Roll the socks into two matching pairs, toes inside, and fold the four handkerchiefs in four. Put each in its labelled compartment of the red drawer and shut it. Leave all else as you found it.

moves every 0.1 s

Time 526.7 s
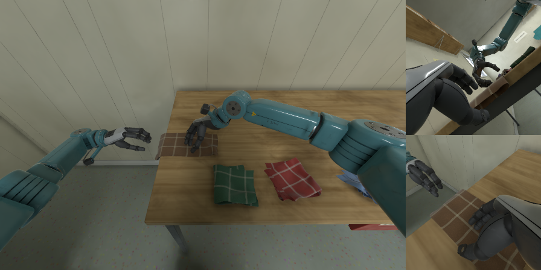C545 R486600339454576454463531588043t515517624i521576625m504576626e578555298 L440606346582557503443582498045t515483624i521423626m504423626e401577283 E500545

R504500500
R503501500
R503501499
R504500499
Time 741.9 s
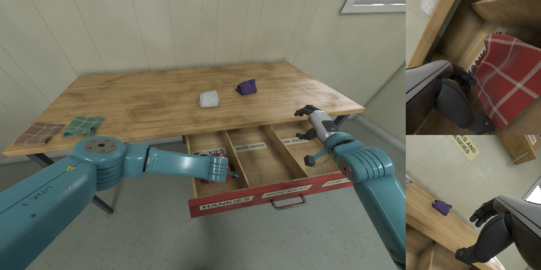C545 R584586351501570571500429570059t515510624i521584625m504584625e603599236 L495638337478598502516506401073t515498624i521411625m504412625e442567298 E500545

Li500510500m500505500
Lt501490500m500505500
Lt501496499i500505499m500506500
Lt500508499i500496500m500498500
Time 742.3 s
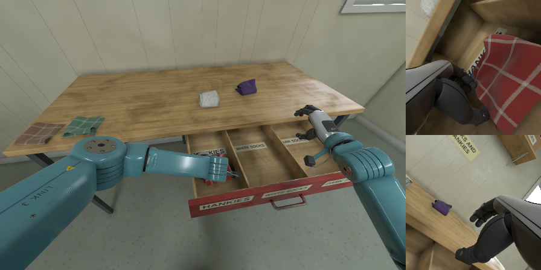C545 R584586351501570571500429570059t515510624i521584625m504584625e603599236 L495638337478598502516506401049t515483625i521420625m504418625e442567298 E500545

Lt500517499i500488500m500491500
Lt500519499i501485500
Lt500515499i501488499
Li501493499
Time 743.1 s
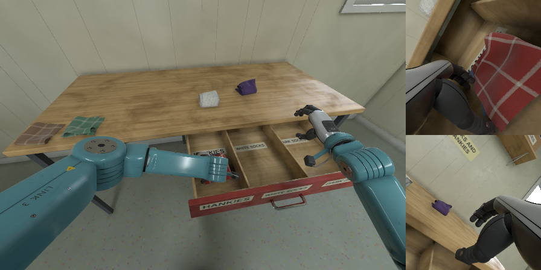C545 R584586351501570571500429570059t515510624i521584625m504584625e603599236 L495638337478598502516506401079t515502624i521405625m504410625e442567298 E500545

L500497500t501494501i500505501
L500495500t501495500
L500493501t500498500
L500492501
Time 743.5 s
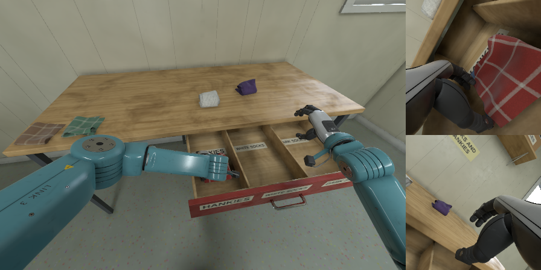C545 R584586351501570571500429570059t515510624i521584625m504584625e603599236 L495636337478598502516506401072t515496624i521409625m504410625e441566298 E500545

L500490500t500501500
L500488500
L500487500
L500487500
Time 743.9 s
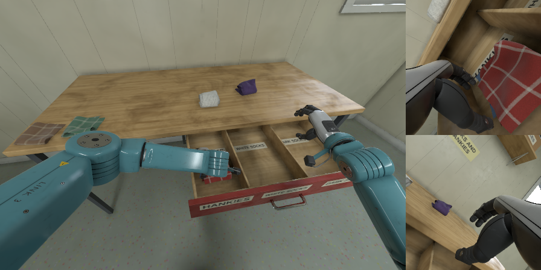C545 R584586351501570571500429570059t515510624i521584625m504584625e603599236 L495631337478598502516506401072t515497624i521409625m504410625e440564299 E500545

L503485500500500498500
L505483499500500495500e495490503
L507481499499500493500
L508479499499500492500
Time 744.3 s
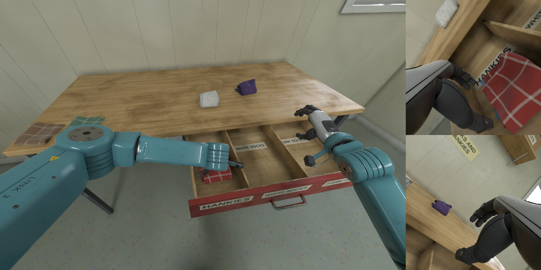C545 R584586351501570571500429570059t515510624i521584625m504584625e603599236 L498623336486599502516504401072t515497624i521409625m504410625e438560301 E500545

L509477499499500491500
L508478498499500491500
L508480499499500493500
L506483500499500494500
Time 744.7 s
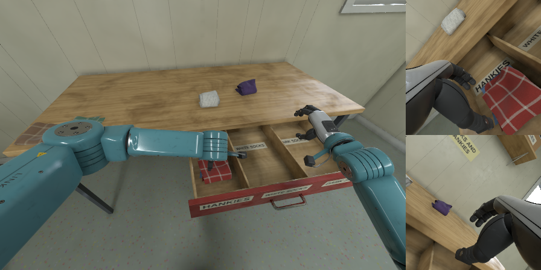C545 R584586351501570571500429570059t515510624i521584625m504584625e603599236 L502614336498600501516501401072t515497624i521409625m504410625e435557301 E500545

L504490499
hold
hold
hold
hold
L500500500
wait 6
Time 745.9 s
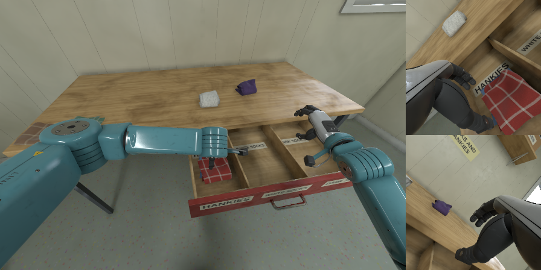C545 R584586351501570571500429570059t515510624i521584625m504584625e603599236 L502612335500600500516500401072t515497624i521409625m504410625e434557301 E500545

L507504495499500499500e506500500
L514509490498500499500e512503500
L517513487497500500500
L516516486497500500500
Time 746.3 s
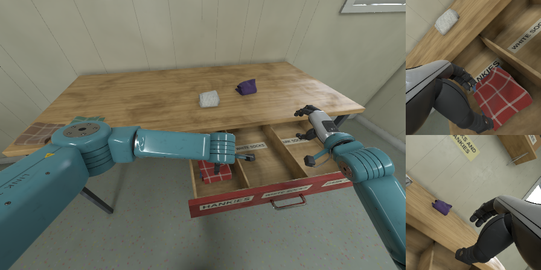C545 R584586351501570571500429570059t515510624i521584625m504584625e603599235 L508616331500600497516497401072t515497624i521409625m504410625e438558301 E500545

L514518487497500499500
L512520489497500499500
L508521493497500499500
L505521496497500500500
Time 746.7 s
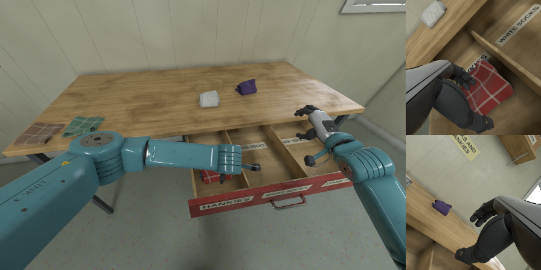C545 R584586351501570571500429570059t515510624i521584625m504584625e603599236 L512625327501600492516492402072t515497624i521409625m504410625e443563299 E500545

L502521497
L501519498
L500515499e501504498
L500510500
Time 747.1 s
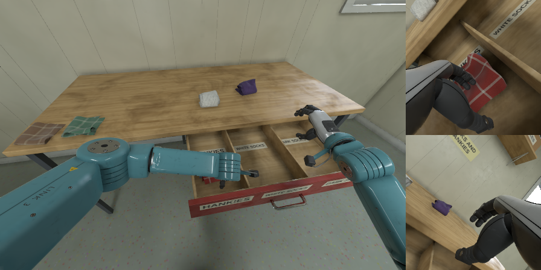C545 R584586351501570571500429570059t515510624i521584625m504584625e603599236 L513632326501600491516491402072t515497624i521409625m504410625e445567298 E500545

L500508500
L500508500
L500508500
L499508500
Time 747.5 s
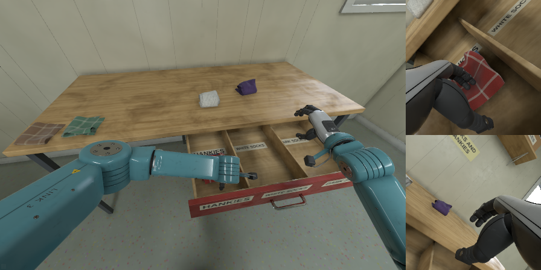C545 R584586351501570571500429570059t515510624i521584625m504584625e603599236 L513636326501600491516491402072t515497624i521409625m504410625e445568297 E500545

hold
hold
L499501503
L499501507
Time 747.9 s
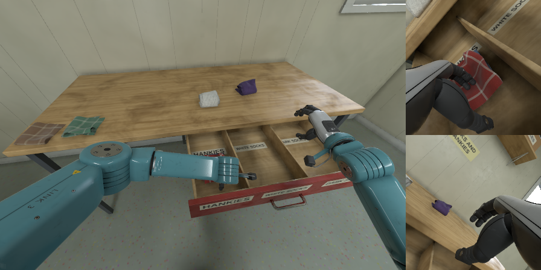C545 R584586351501570571500429570059t515510624i521584625m504584625e603599236 L512636327501600492516491402072t515497624i521410626m504410625e445569297 E500545

L499500508i499500500
L499500508m500499501
L499501508
L499501508m500499501
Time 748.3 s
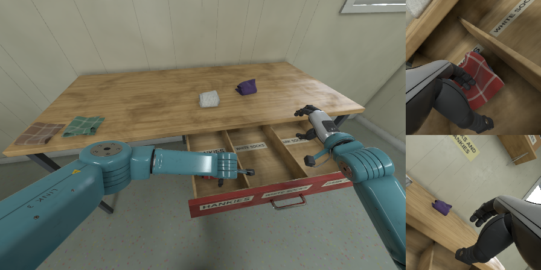C545 R584586351501570571500429570059t515510624i521584625m504584625e603599236 L512636330501600491516491402072t515497624i521410625m504410625e445569297 E500545

L498500508
L498501507m501497500
L499501505
Li501500500
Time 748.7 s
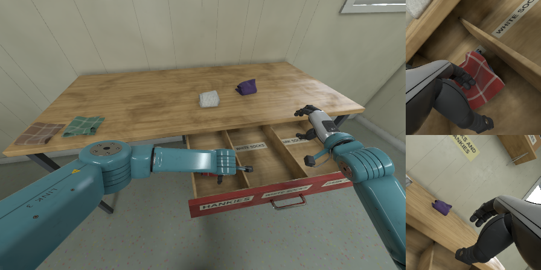C545 R584586351501570571500429570059t515510624i521584625m504584625e603599236 L512636333501600491516491402072t515497624i521410625m505409625e445568297 E500545

hold
Lm500498500
hold
Lm499498500
hold
hold
Lm500499500
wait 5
Lm499500500
hold
hold
Li499500500m500500501
hold
hold
hold
Li501500500
Lm500499500
hold
hold
Lm501500499
hold
hold
hold
Li499500500
Lm499499501
hold
hold
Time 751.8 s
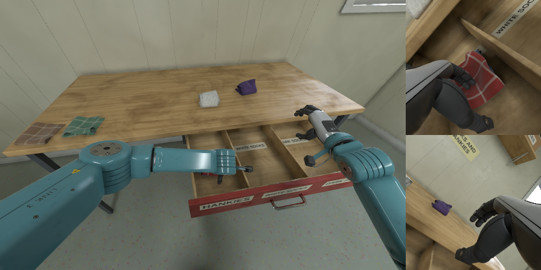C545 R584586351501570571500429570059t515510624i521584625m504584625e603599236 L512636333501600492516491402073t515497624i521409625m504409625e445569297 E500545

hold
L499501504
L498501508
L498500511
L498500511m500499500
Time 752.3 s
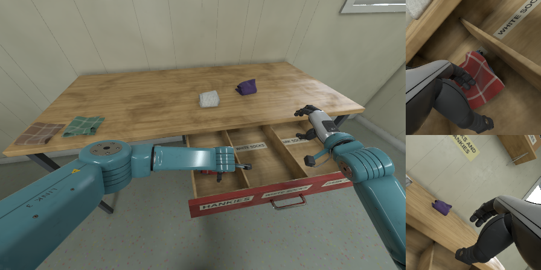C545 R584586351501570571500429570059t515510624i521584625m504584625e603599236 L511636336501600491516491402072t515497624i521410625m504409625e445568297 E500545

L498501510
L499501510
L499500511
L498500511i501500500
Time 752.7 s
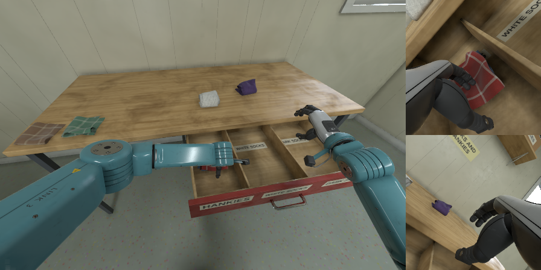C545 R584586351501570571500429570059t515510624i521584625m504584625e603599236 L510636340501600491516491402072t515497624i521410625m504410625e446568297 E500545

L498501511
L498501510e501505498
L498500510e501507497
L498501510i500499500e501506497
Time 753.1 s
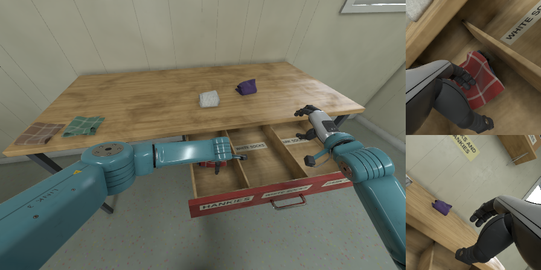C545 R584586351501570571500429570059t515510624i521584625m504584625e603599236 L510636344501600491516491402072t515497624i521410626m504410625e447569296 E500545

L498501511e502504497
L498501511m501498500e503503498
L498501510e503501499
L498501510
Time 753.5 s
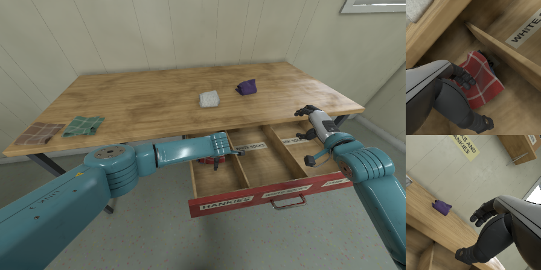C545 R584586351501570571500429570059t515510624i521584625m504584625e603599236 L509636349501600491516491402072t515497624i521409626m505409625e448570296 E500545

L498500511m500498500
L499500510
L499501506
hold
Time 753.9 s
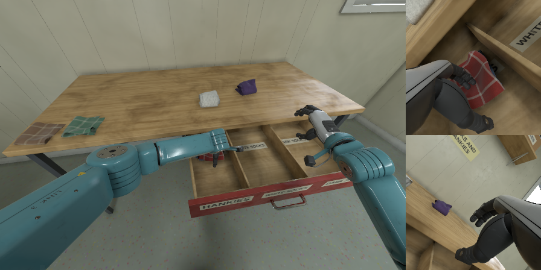C545 R584586351501570571500429570059t515510624i521584625m504584625e603599236 L508636353501600491516491402073t515497624i521409626m505409625e450570296 E500545

Li499500499
hold
Lm499499501
hold
Li500500501
hold
hold
Li501500500
hold
hold
Lm500499500
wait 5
Lm499499500
hold
hold
hold
Lm500499500
hold
hold
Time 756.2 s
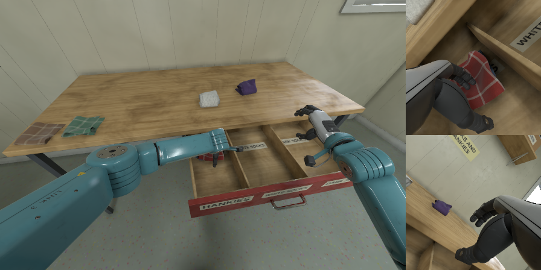C545 R584586351501570571500429570059t515510624i521584625m504584625e603599236 L508636353501600492516492402073t515497624i521409625m504409625e450570296 E500545

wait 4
Li499500500m500499500
hold
hold
hold
R500499500 L500497500
R500497500499499500500 L500494500
R501495500498499500500 L500492501i501500500
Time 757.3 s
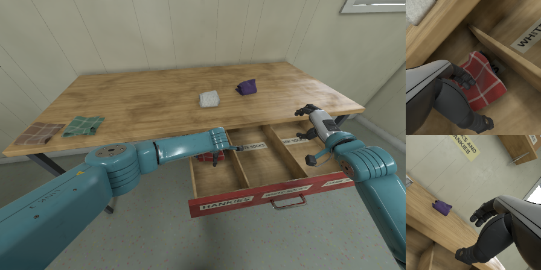C545 R584585351500571571500429571059t515510624i521584625m504584625e604598236 L508635353501600491516491402073t515497624i520409625m504408625e449569296 E500545

R501494499498499500500 L500490499m500501500
R501494499498499500500 L501483494501500500500
R501494499 L502475489503500500500
R501494499498499500500 L501469485503501500500
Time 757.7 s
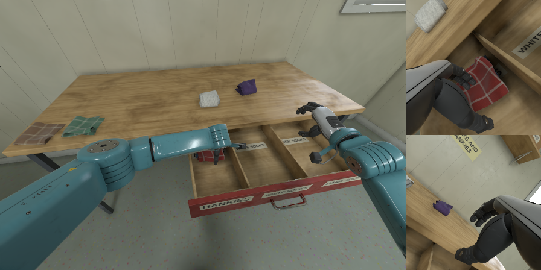C545 R585583350499573569499431573059t515510624i521584625m504584625e606596237 L508626350501600494516494401073t515497624i521409625m504409625e446567297 E500545

R500493499498498500500 L500467483501503500500e484486506
R500493500498498499500 L499464481500506500500e483482507
R501493500498499499500 L498462480500508501500
R501493499498499500500 L496463480499510501500
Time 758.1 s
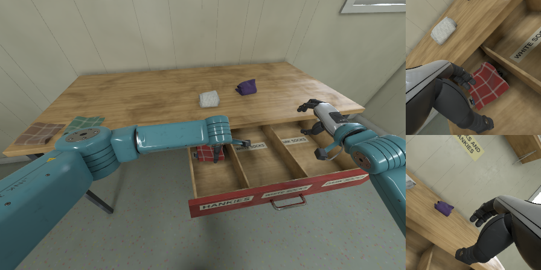C545 R585580350498575566497434575059t515510624i521584625m504584625e610592239 L508611342500600496507496400073t515497624i521409625m504409625e439561300 E500545

R501493499498499500500 L494468483499511500500
L495481489499507500500
hold
hold
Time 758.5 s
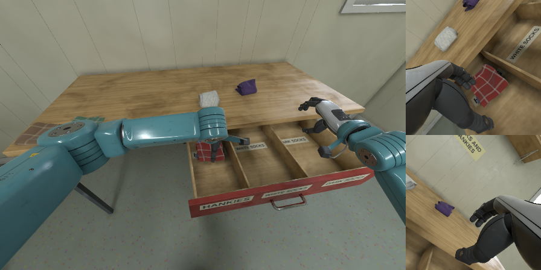C545 R585579350498576565496435576059t515510624i521584625m504584625e611590239 L506604338500600495499495400073t515497624i521409625m504409625e433557301 E500545

hold
hold
hold
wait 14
R501496500499499500500 L495489493500507500500
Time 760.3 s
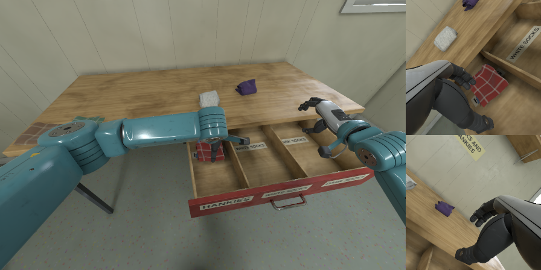C545 R585579350498576565496435576059t515510624i521584625m504584625e611590239 L506604337500600494498494400073t515497624i521409625m504409625e433557301 E500545

R501493499498498500500 L489479486500515500500
R501492499498498500500 L485475482499518500500
R501492499497499500500 L483477482499518500500e469486498
R501492500497499500500 L481479482499519501500
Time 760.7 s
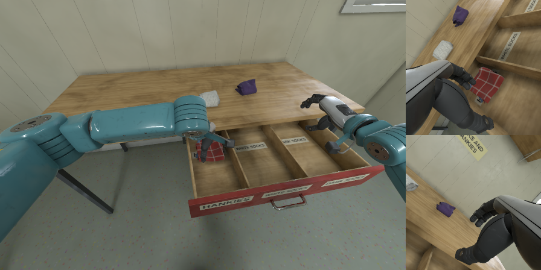C545 R585575349496578562494438578059t515510624i521584625m504584625e614586241 L499594330498600495472494404073t515497624i521409625m504409625e422553301 E500545

R500492499498498499500 L479480482498519501500
R501492499498498499500 L478481481498519500500
R502491499498499500500 L477483482499519500500
R501492500497499500500 L477485482499519500500
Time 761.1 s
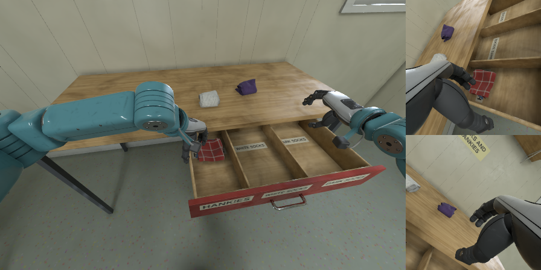C545 R586572349495580560492440580059t515510624i521584625m504584625e617582242 L490586322496600494446493416073t515497624i521409625m504409625e408549297 E500545

R501492500497499500500 L477486483498519501500
R501492499498498500500 L478487483498519501500
R501492499498498500500 L478488483499519500500
R501492499498499500500 L478489484500519500500
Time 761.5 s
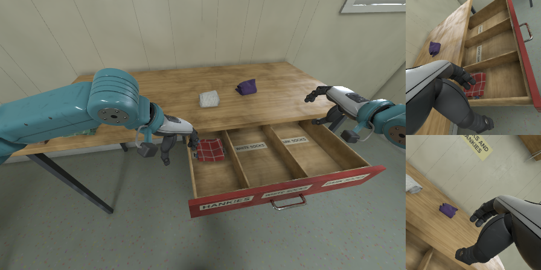C545 R586568348494582557490443582059t515510624i521584625m504584625e619578244 L480581315493600495425492435073t515497624i521409625m504409625e396547291 E500545

R501493499498499500500 L477490484500519500500e475493482
R501493500498499500500 L478491484499518500500
R501493500497498500500 L478491485499517500500
R501493500 L478492486499517500500
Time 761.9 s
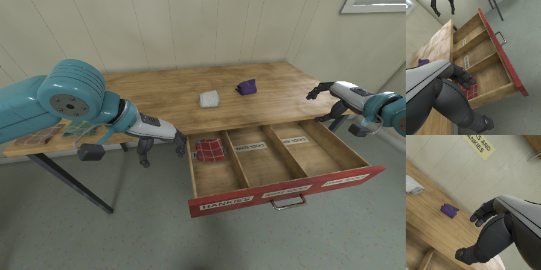C545 R587566348493584554488446583059t515510624i521584625m504584625e621574245 L470577308492600497410492457073t515497624i521409625m504409625e385545283 E500545

R501494499498499499500 L479493486500516500500
R501494499498499499500 L479494486500516500500
R500494499498499500500 L480495487500515500500
R500494500498499500500 L481497488499514501500
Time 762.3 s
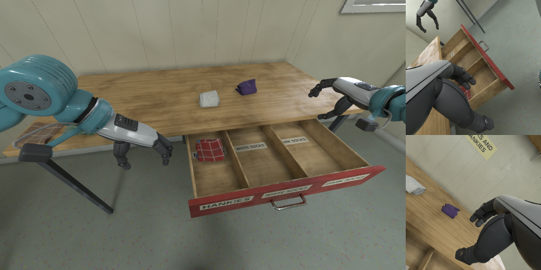C545 R587563348492586551487448585059t515510624i521584625m504584625e622572247 L461574303492600499403492478073t515497624i521409625m504409625e378544276 E500545

R501495500 L482497489499513501500
R501495500499499500500 L483498491500512500500
R500496499499499500500 L485498492500510500500
L491499495499506500500
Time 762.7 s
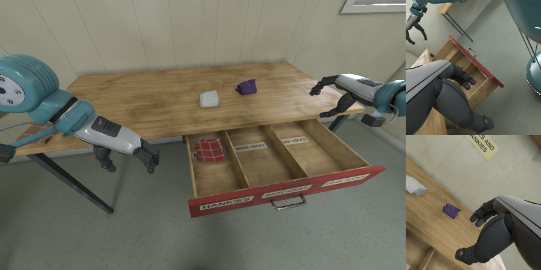C545 R587561347492586550486450585059t515510624i521584625m504584625e623570248 L455573299492600500400492495073t515497624i521409625m504409625e374544270 E500545

R501499500
hold
hold
hold
hold
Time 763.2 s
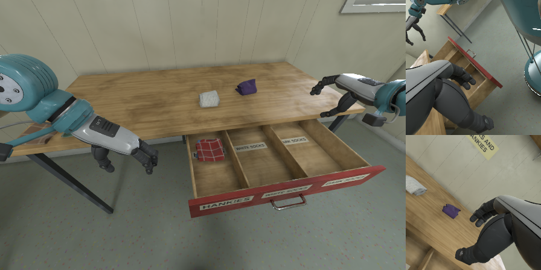C545 R587561347492586550486450585059t515510624i521584625m504584625e623569248 L454573299492600499400492495073t515497624i521409625m504409625e374544270 E500545

B501504501
B504513502
B508524504
B511534505
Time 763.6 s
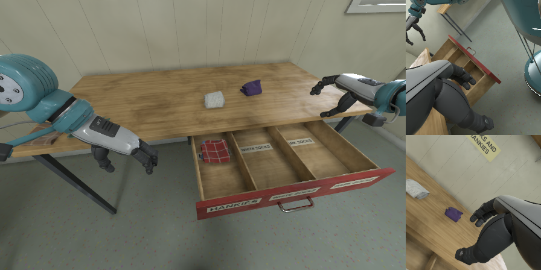C545 R587561347492586550486450585059t515510624i521584625m504584625e625569247 L454573299492600499400491495073t515497624i521409625m504409625e376544270 E500545

B513543506
B515550508
B516556509
B518559509
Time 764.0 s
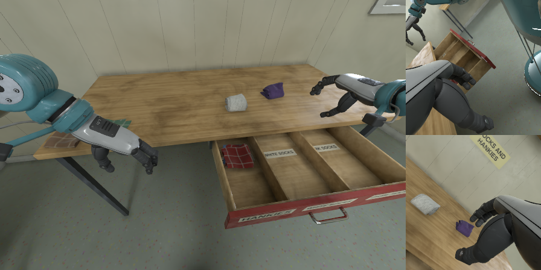C545 R587561347492586550486450585059t515510624i521584625m504584625e626569246 L454573299492600499400492495073t515497624i521409625m504409625e377544269 E500545

B518561509
B518561510
B518558509
B516554508
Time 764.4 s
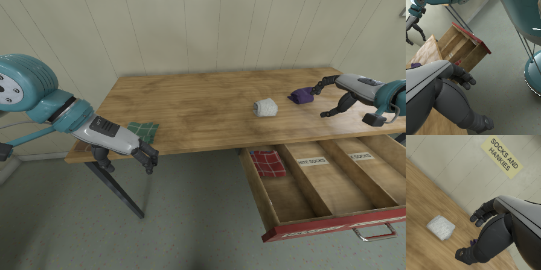C545 R587561347492587550486450585059t515510624i521584625m504584625e626569246 L455574299492600499400492495073t515497624i521409625m504409625e377544269 E500545

L501500500 B514548508
B512540507
B510532505
B507522503
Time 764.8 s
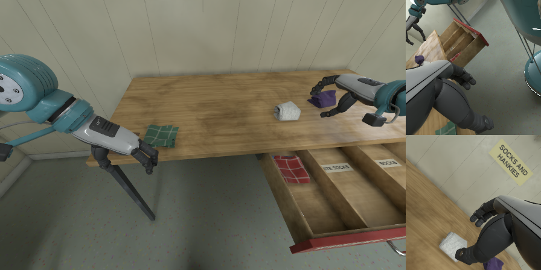C545 R587561347492587549486450585059t515510624i521584625m504584625e624569247 L454574299492600499400492495073t515497624i521409625m504409625e375544269 E500545

B504511502
B503504501
B508507502
B517515504
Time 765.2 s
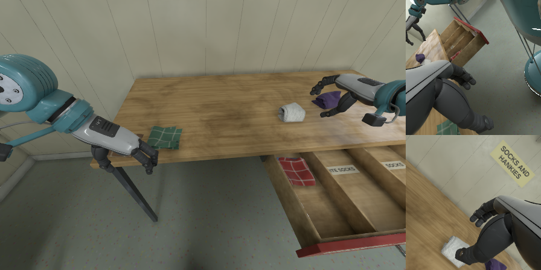C545 R587561348492586550486450585059t515510624i521584625m504584625e623569247 L454573299491600500400491495073t515497624i521409625m504409625e374544270 E500545

B526523506
L498501501500500500500 B534530508
B540536509
B544539510
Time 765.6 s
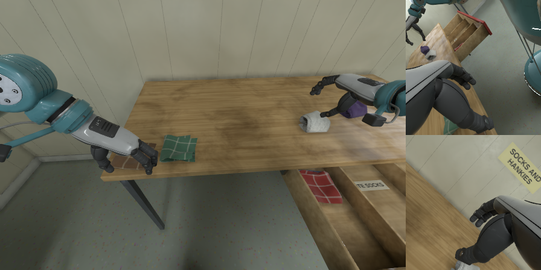C545 R587561347492586550486450585059t515510624i521584625m504584625e625569245 L454573299491600500400491495073t515497624i521409625m504409625e376544268 E500545

L499501501 B546541511
B547542512
B546541511
B543538510
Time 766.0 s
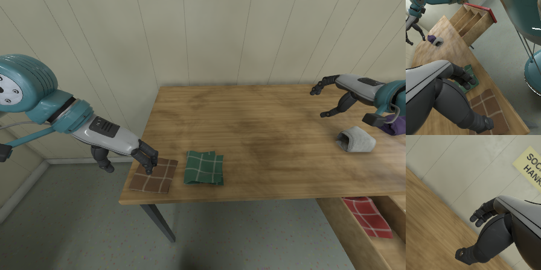C545 R587561347492587549486450585059t515510624i521584625m504584625e625569245 L454574298492600499400492495073t515497624i521409625m504409625e376544268 E500545

B538533509
B531527508
B524521506
B516514504
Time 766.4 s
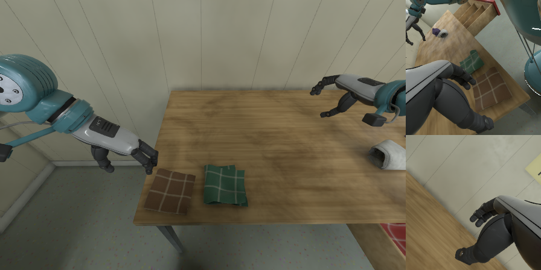C545 R587561347492587549486450585059t515510624i521584625m504584625e624569246 L454574298492600499400492495073t515497624i521409625m504409625e375544269 E500545

B507506501
hold
hold
hold
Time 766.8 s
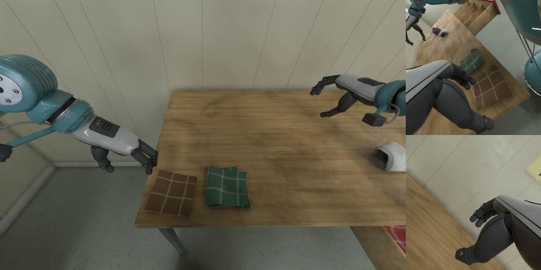C545 R587561347492586550486450585059t515510624i521584625m504584625e623569248 L454574299491600500400491495073t515497624i521409625m504409625e373544270 E500545

hold
hold
hold
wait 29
L503506500500501500500t500495500i500504500m500505500
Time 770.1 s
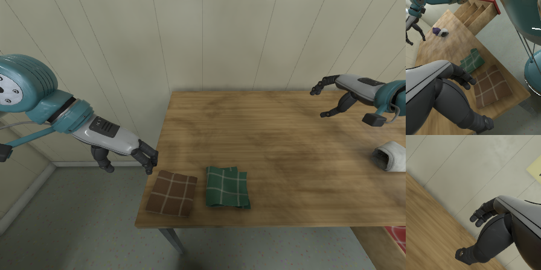C545 R587561347492586550486450585059t515510624i521584625m504584625e623569248 L454574299492600500400491495073t515497624i521409625m504409625e374544270 E500545

L506511501500503500500i500505500
L507515501500504500500t500495500i500505500m500505500
L507517501500504500500t500499500i500501500m500501500
L507519501500505500500t500490500i499506500m500503500
